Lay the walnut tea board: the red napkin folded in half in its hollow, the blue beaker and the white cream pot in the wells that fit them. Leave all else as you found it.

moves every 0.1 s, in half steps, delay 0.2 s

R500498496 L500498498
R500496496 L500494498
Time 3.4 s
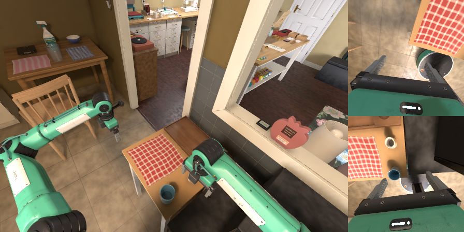C545 R532653311500600500570500429110e590610239 L431670380500600500570499429110e356644333

R500488498e498492502 L500488496e502488502
R500478498e498482502 L500478496e500478500
R500470496e498472502 L500470496e500468502
R500462496e498468502 L500460498e502466502
R502454498e498462502 L500452498e504462504
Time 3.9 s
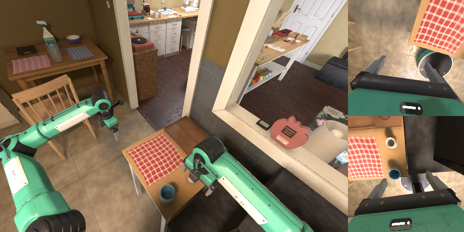C545 R532650311500600500570500429110e590608239 L431666380500600500570499429110e356642333

R500452498e498460502 L500452498e502458504
R500454496e498460502 L502454496e502458502
R500458496e498460502 L502458496e502458502
R500460498e498462502 L500458498e500458502
R500462498e498466502 L500462498e500460502
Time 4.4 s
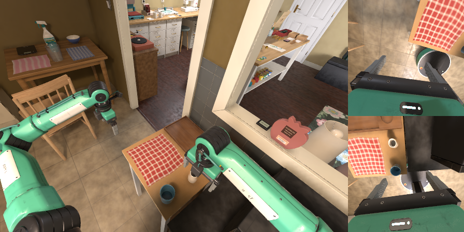C545 R532638311500600500570500429110e590597239 L431654380500600500570499429110e356632334

R500464496e498468502 L500462496e502464502
R502462496e498466502 L500462496e502466502
R502462496e498466502 L500462496e502464502
R500466498e498468504 L500464498e502464502
R500462498e498466504 L500462498e502462502
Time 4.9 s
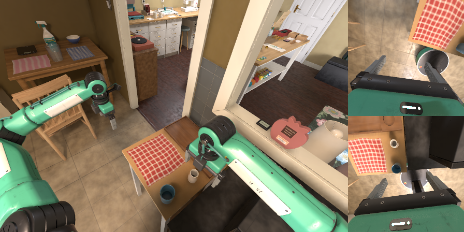C545 R532627311500600500570500428110e590586238 L431644380500600500570499429110e356622334

R500460498e498462502 L500460498e500458502
R500460496e498464502 L500460496e500460502
R500462496e498466502 L500460496e502462502
R500462496e498466502 L502462496e502462502
R500466496e500468504 L502466496e502464502
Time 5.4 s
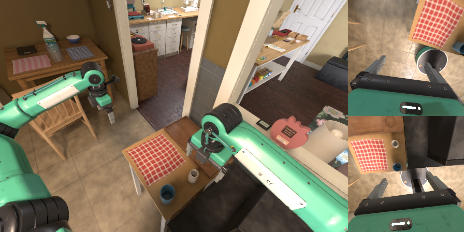C545 R532617311500600500570500429110e590576238 L431634380501600500570499429110e356611334

R500462496e500464504 L500460498e502460502
R500456496e498458502 L500454498e500454502
R500456496e498460502 L500456496e502456502
R500458496e498462502 L500458496e502458502
R500460498e498462502 L500458496e502460502
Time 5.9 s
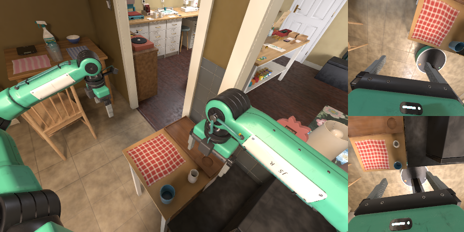C545 R532606311500600500570500429110e590565238 L431623381500600500570499429110e356600334

R502460498e498464504 L500460496e502460502
R500460496e498462504 L500458498e500456502
R500462496e498462502 L500460496e500456500
R500468496e500468502 L500468496e500462500
R500478496e500478504 L500478496e500472500
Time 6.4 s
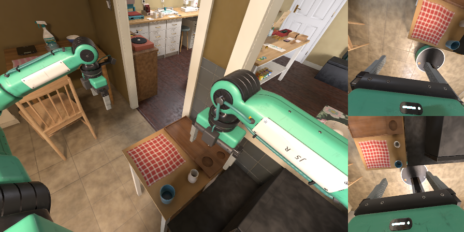C545 R532596311500600500570500429110e590554239 L431612381500600500570499429110e356589334

R500490496e498490504
L500496498
hold
hold
hold
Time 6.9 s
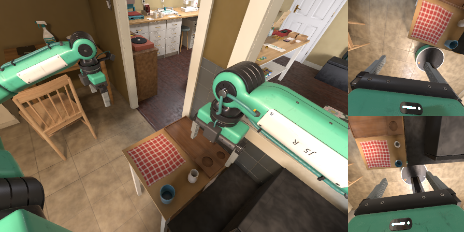C545 R532592311500600500570500429110e590549239 L431609381500600500570499429110e356584333

hold
B501505499
B502513498
R498498502 B503521496
B504528494
B505536493
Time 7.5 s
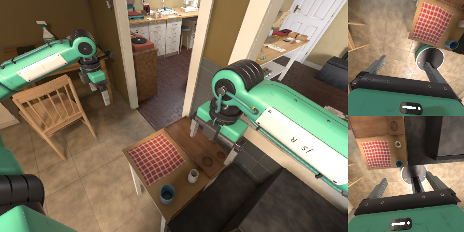C545 R531592313499600500570501428110e589549240 L430608383500600500570500428110e355584336

B506542492
B506548491
R500498496 B507553490
L500496496 B508556489
B509559489
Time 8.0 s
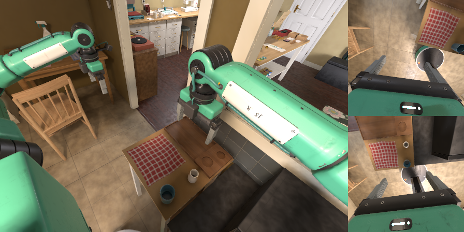C545 R520592330500600500567500426110e577549254 L422609403500600500568500426110e346584356

B509561489
B509561489
B508560489
B508558489
B508555489
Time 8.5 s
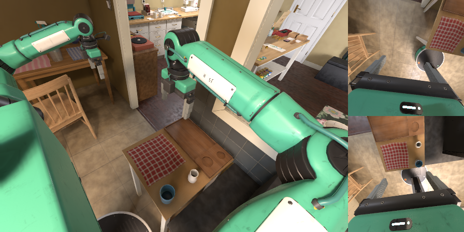C545 R506592355500600500564500423110e560549276 L411609432500600499564499423110e334584388

B507551490
B506547491
B506541493
B505533494
B504526495
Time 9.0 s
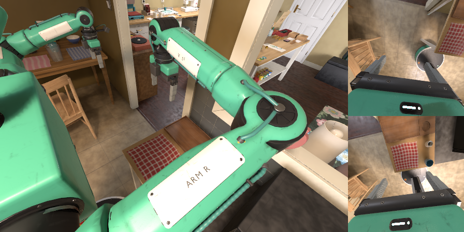C545 R495592377500600500561500421110e545549296 L403609457500600499561499421110e323584417

B503518496
B501510498
hold
hold
hold
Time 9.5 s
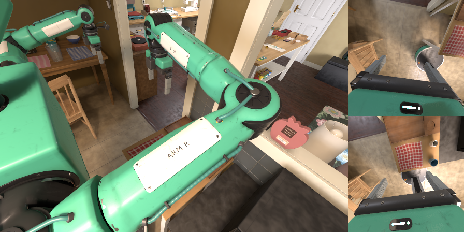C545 R491592385500600500560500420110e539549305 L400609467500600499560499420110e319584430

hold
hold
R501508494500508500497 L497512490500504500497
R504518483500516500490 L495528476500510500490
R508528477500524500500 L494542466500516500500e486526485
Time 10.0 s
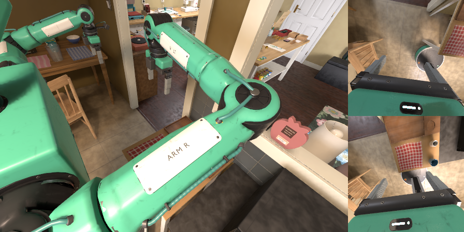C545 R491592385500600500559500420110e539549305 L400609467500600499560499420108e319584430

R509534475500532500494 L494552460500518500494e482540480
R509538475500534500500 L493560458500520500500
R507540475502534500493 L493562458500520500493
R509540473500536500500 L491562459500520498500
R509540473500536500494 L491560459500522498494
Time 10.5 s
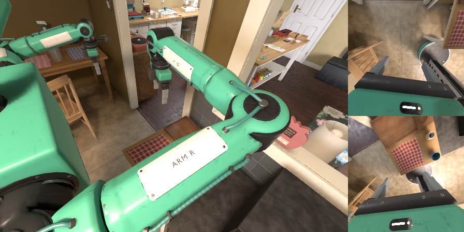C545 R493602380500600500535500407087e542552301 L398624457500600500546500411087e315591425

R509540473500534500500 L491562459500522500500
R509540475500534500493 L491562459500520500493e485532473
R509540475500534500500 L491560459500520500500e487534473
R509540475500534500494 L493560458500520500494
R509540473500536498500 L491562459500520500500e487532471
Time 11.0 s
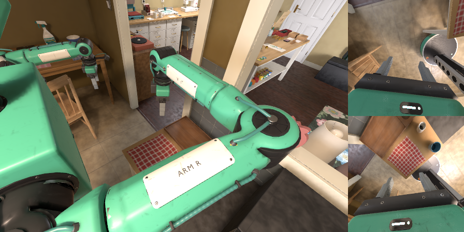C545 R496614373500600500502500400074e546556295 L396642447500600499527499404074e309599417

R509538473500536500493 L491562459500520498493e488538467
R509540475500534500500 L493560458500520498500
R509540475500534500494 L493560458502522500494e489520475
R509540473500534500500 L493562458500522500500e489520475
R509542473500534500493 L497560458500522500493e496524478
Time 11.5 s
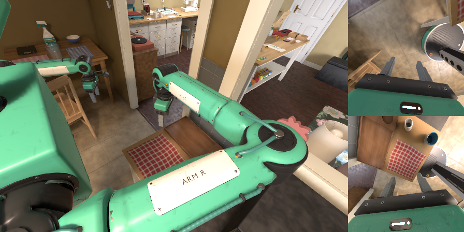C545 R499625367500600500468500405055e550561290 L394660436500600500508500400055e305607408

R509550475500534500500 L511560455500524500500e502516496
R509560475500534498496 L529560451500526498496e517498526
R508562479502528500500 L549548452500528498500e537486558
R506562481500520500500 L564536457500528500500e557492578
R506556485500514500500 L566524463500524500500
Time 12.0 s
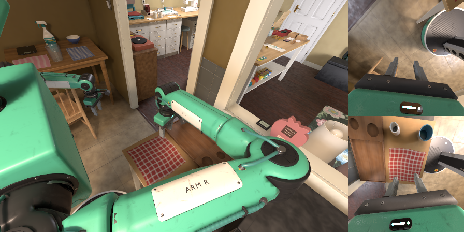C545 R501640360500600500439500420044e552567285 L398678424500600499484499401044e306611406

R503548490500508500500 L563514471500520498500e558550534
R501542492500506500497 L562508475500518498497e554596494
R499546490502506500500 L571510470500518498500e569614484
R501556490502508500500 L587512464500522500500e590610494
R505564489500508500500 L599514463502526500500e604598499
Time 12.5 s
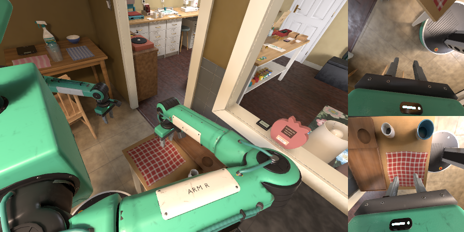C545 R503654358500600500431500428041e553576284 L415684416500600500463500407041e321621418

R505564489500508500497 L601514465502528498497e606582498
R503562490500508500500 L597512463500526498500e606570494
R501564490500508498500 L594512461500526500500
R501562490502506498500e494534505 L594514461500526500500
R503562490502506500497e496536498 L594514461500526498497
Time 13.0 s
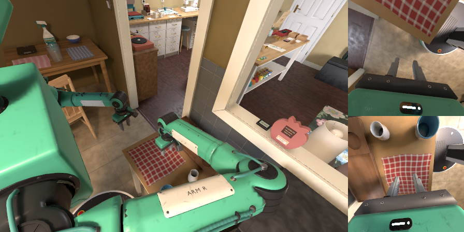C545 R504672356500600499425499433038e553586283 L442688406500600500442500419038e348647417

R503562490500508500500e496536498 L592512462502526498500
R503560490500508500500e494534501 L589512464502524498500
R501548492502506500500 L575510470500520498500
R499536492502504500500 L556508478500516500500
R500520496500504500500 L531504487500510500500
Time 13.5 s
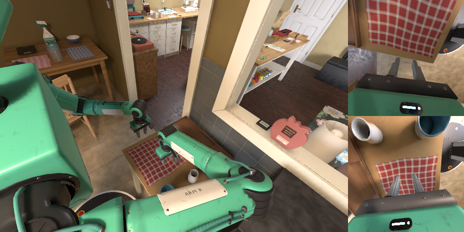C545 R504690354500600499421500439035e552595284 L468693397500600500424500435035e377657414

R500506498 L511500493
hold
hold
hold
hold
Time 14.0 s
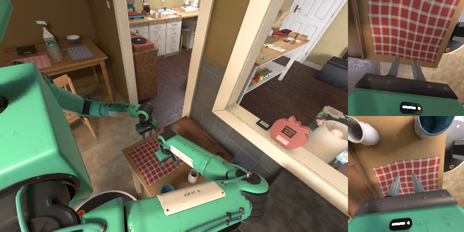C545 R504694353500600500420500440035e551599284 L474694394500600500420500440035e386658413

L498498498
hold
R498498496 L498496498
hold
L498498498
hold
R500502498 L500504498
R500518498 L500520498
R502536496500498500500 L500538496
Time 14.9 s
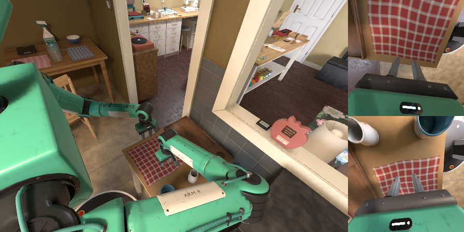C545 R504694353500600500420500440035e551599284 L474694394500600500420500440035e385658413

R501550494 L499552494
R501558494 L501560494
R501552494 L502554496500498498500
R500540496 L500542496
R500530498 L498530496
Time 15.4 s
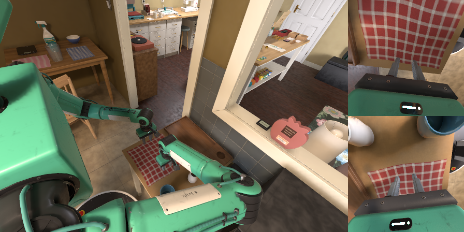C545 R505705352500600499420499440035e549605284 L474705394499600500420499440035e384660411

R500522498 L498522498
R498512498 L500510500
R498506496500500500497
L500502498500500500497
hold
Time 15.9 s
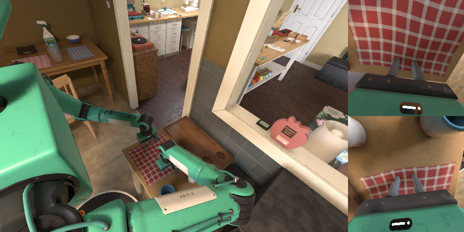C545 R505712352500600500420500440035e548610284 L474713393500600500420500440035e382661409

hold
hold
R500504496500500500494 L500502500500500500494
R502504496500500500490 L500504500500500500490
R502504496500500500492 L498504502500500500492
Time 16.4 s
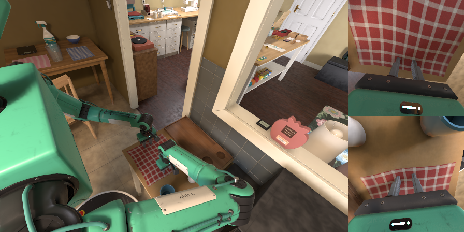C545 R505712352500600500420500440026e548610284 L474713393500600500420500440026e383661409

R502504496500500500490 L496504502500500500490
R501502494500500500491 L496504502502500500491
R503502494498500500494 L496504502502500500494
R503504494 L496504502500500500495
R503504494500500498495 L494504505
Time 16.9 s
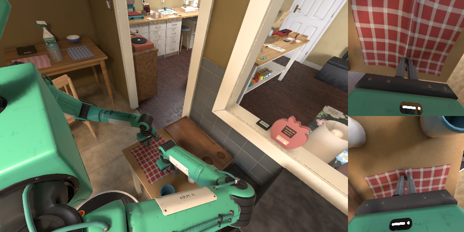C545 R505712352500600500420500440003e548610284 L474713393500600500420500440003e383661409

hold
hold
R503484494 L496484502
R502462496 L494462503
R500436498e514458498 L496436502
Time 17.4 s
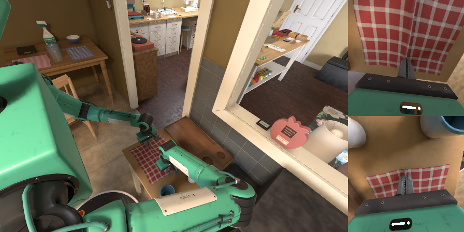C545 R505712352500600500420500439002e548610283 L474713394500600499420500440002e382661409

R500418496e518444496 L496418502
R504408498 L498408502
R506406499 L500406504e527478527
R506410501 L503412506e531460547
R508418503 L505420508e535446559
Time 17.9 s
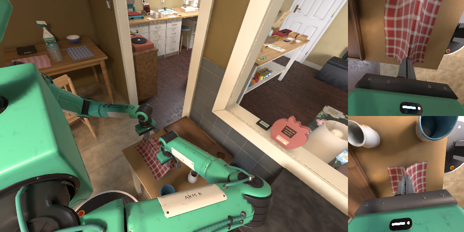C545 R506692352500600501420501439002e552599282 L474693394501600499420500440002e384658413

R506436503 L503436508e530450551
R504454500 L500454504e522458540
R502474498 L498476502e513474523
hold
L496496500
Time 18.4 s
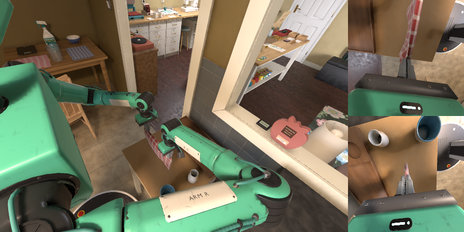C545 R507675353500600501421500439002e554587280 L476676395501600499420500440002e391647425

hold
R502498496
hold
hold
hold
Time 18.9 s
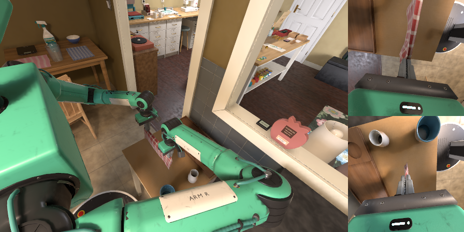C545 R508675353500600500421500439002e554587279 L476676395501600499420500440002e391645426

R521498512502500496500 L518498516504500498500e514478519
R546498531505500491500 L542498534507500493500e525466525
R570498549509500487500 L564498551511500489500e534474516
R585496559510500485500 L579498562513498487500
R590496567512498483500 L586496569514498484500
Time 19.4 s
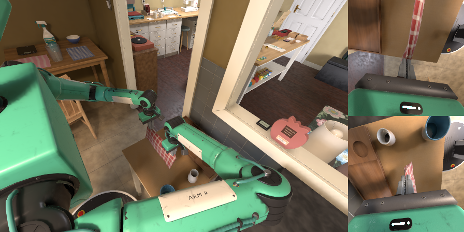C545 R514675358504600503421505439002e554586280 L482676400504600502420505440002e394642429

R594494568514498482500 L588494569514498482500
R594494566514500482500 L588494569514498482500
R594494566514500480500 L590494569514500482500
R594494568514500480500e488502534 L590494571514500482500e549494489
R594494568514498482500e486504538 L590494571514498482500e553496484
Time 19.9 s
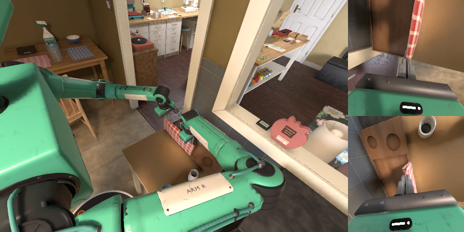C545 R539674377518597515423523440002e553586285 L506676419519597514423523440002e405638430

R594492568514498480500 L590494571516498482500e553490486
R592492566514500480500 L590492569516498482500
R590496567514500482500 L588494567514498482500
R581504559512498483500 L577504560514500482500
R541528528509498487500 L540528530
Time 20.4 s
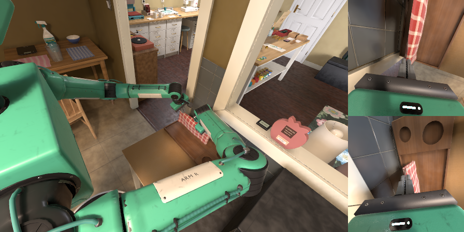C545 R564674397533591526429542444002e549588294 L531675438533591526429542444002e419635427

R499548494 L496548496506498495500
R473552475 L469552477
R460546466 L458548468502500498500
R456548463 L456546467
R458548464 L456546467
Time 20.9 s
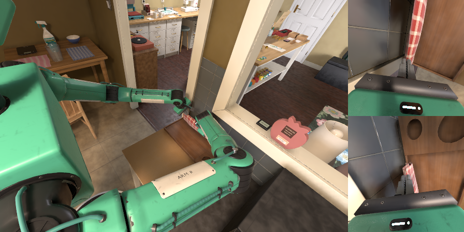C545 R568684400539587531433550446002e546595298 L535686441539587531432550446002e422638424

R458546464 L456546467
R458546464 L456546467
R458546464 L456544467
R458544464e497524490 L458544466
R462538468e496520496 L462538470
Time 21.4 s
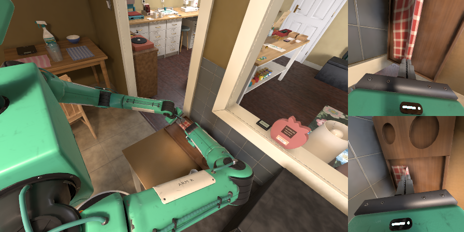C545 R556698390539587531432550446002e546602293 L523699432539587531432550446002e410646422

R471532475 L469530475
R484516486 L483516488
R495504492 L493506495
hold
hold
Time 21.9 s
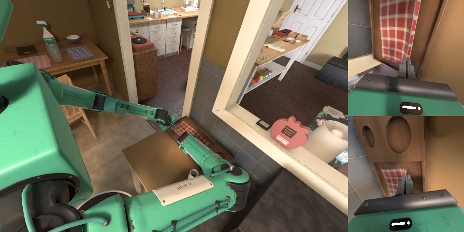C545 R549706384539587531432550446002e546607291 L516708426539587531432550446002e402650419

R500492498500500498516 L500492500500500500516
R500486498500500498520 L498484500500500500520
R493480495 L493480495
R485478490 L487478487
R483478488 L484478486
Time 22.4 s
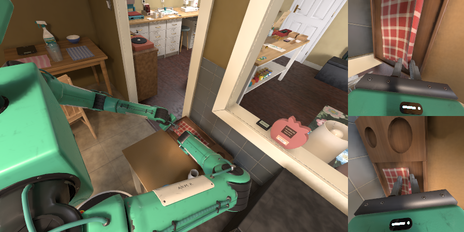C545 R549705384539587531433550446022e546606291 L515706426539587531432550446022e402650420

R485482488 L485482488
R491488493 L489490493
R498496496 L496496496
hold
hold
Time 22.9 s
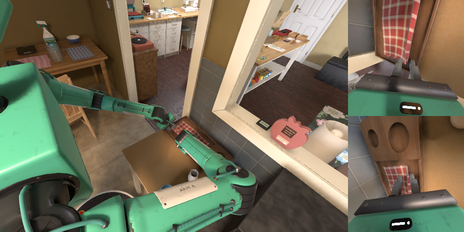C545 R546700382539586531433550446022e548604289 L512702424539587531432550446022e399649421

R496476496495500507505 L498476496495500507505
R491452493490500515515 L493452495489500513515
R489428489484500520500 L491428493484498518500
R484420482480498522513 L487414487480496522513
R472430463478488519500 L488416479478490519500
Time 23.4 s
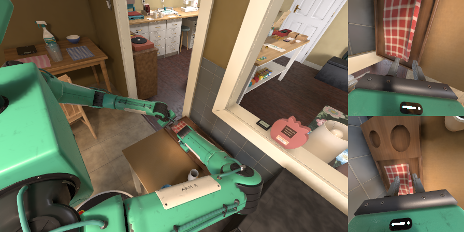C545 R545694381533591526429542443037e549600288 L512695423533591526429542443037e401647423

R461452440477478511511e514454478 L487430471477482511511
R456476426480472502500e513464472 L486448465480476502500
R455494420484468498510e511474473 L486462465481472496510
R453500419484468498500e509484473 L488468465483470494500
R453502421483468496511e508484477 L490468465483470494511
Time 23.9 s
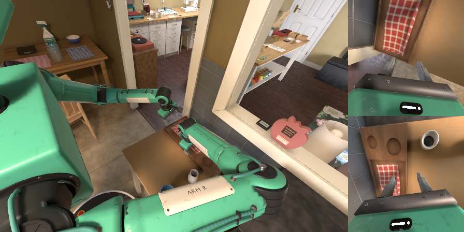C545 R536681367521597512438523425070e553586283 L508677416522597511436523426070e407643425

R455502420485466496500 L488470465483472494500
R453502419485468496511 L488470467485472492511
R453502419485468496500 L488470465485472492500
R455502420483468496511 L488470465483472494510
R455502422483468496500 L490470467483472494500
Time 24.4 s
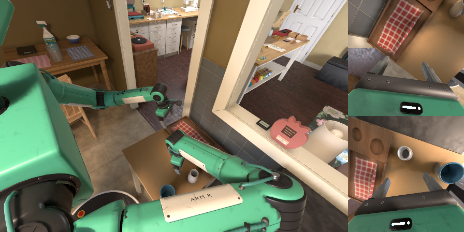C545 R523681344522597506466513407093e556581275 L506669407527596503461513409093e405648421

R453504421485468496506 L490468467483472494507
R453514421488472497500e502528478 L488470467487476495500
R455526424490480497500e503548472 L488472467489482495500
R465532441494488499500e499556472 L493478475494490497500
R478530462e497552472 L494486485
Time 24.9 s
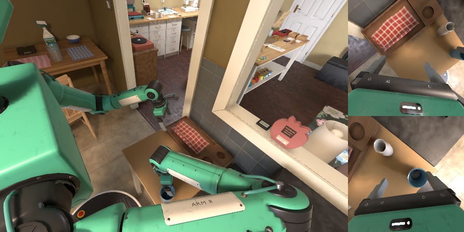C545 R511684323525597500494502400110e557582270 L503660398533594497486501401110e405653415

R488516481e498532480 L495492492
R495504494
L498498500
hold
hold
